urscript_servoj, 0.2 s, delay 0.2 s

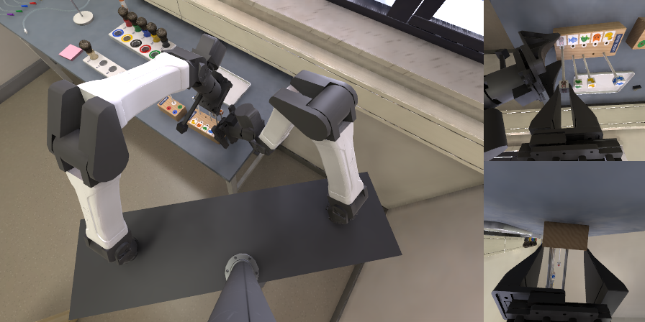R joints 36 37 135 -55 80 -5, 423 -5 45, 61 65 -45, -74 68 0, 69. L joints 38 33 80 43 89 -3, 430 8 163, 31 -27 -91, 66 75 0, 15. Camera 11 -10 741, 38 -6 -92, -17 -99 0
servoj([0.6277, 0.6518, 2.3544, -0.9572, 1.3954, -0.0932]) # right
rq_move(19) # right
servoj([0.6653, 0.5700, 1.3944, 0.7554, 1.5475, -0.0544]) # left
rq_move(205) # left

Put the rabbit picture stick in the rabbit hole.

rq_move(53) # right
servoj([0.6653, 0.5699, 1.4732, 0.6709, 1.5479, -0.0607]) # left
rq_move(211) # left
